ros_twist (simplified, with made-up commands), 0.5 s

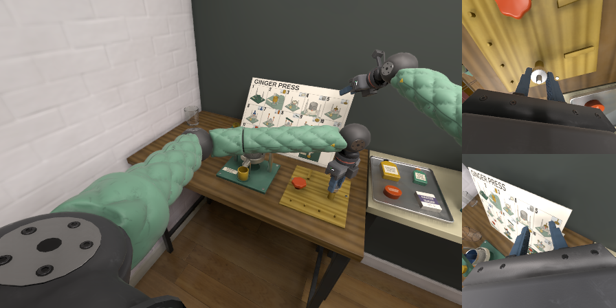R 1059 250 319, 47 65 -60, 81 -58 1, 39. L 803 141 59, 0 0 -100, 95 -31 0, 29. Base. Head 41 35. Camera 135 61 610, 61 53 -58, 65 -76 -1

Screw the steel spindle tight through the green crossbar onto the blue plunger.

right_twist: {linear: {x: 0.000, y: 0.000, z: 0.000}, angular: {x: 0.00, y: 0.00, z: 0.00}}
right_gripper: {position: 0.039}
left_twist: {linear: {x: 0.000, y: 0.001, z: 0.075}, angular: {x: 0.00, y: 0.00, z: 0.04}}
left_gripper: {position: 0.023}
cmd_vel: {linear: {x: 0.000, y: 0.000}, angular: {z: 0.000}}
head: {pan: 0.00, tilt: 0.00}
